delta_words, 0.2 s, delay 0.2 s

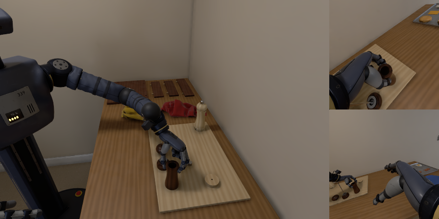R -279 366 228, 58 56 60, 81 -36 -46, 96, tips 15 -12 123, 21 106 124, 4 106 125, -13 107 122, -28 104 102. L 27 571 524, -9 93 -36, -97 0 24, 40, tips 15 -18 124, 24 -72 125, 6 -72 125, -10 -40 64, -21 -39 57. Base. Camera 1537, 0 52 85, 100 1 0

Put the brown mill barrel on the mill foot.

R right 0 L left 2 up 58 away 5 ccw 3 close 15t501485497i499508499m500507498r500500495l501499497 B500500500
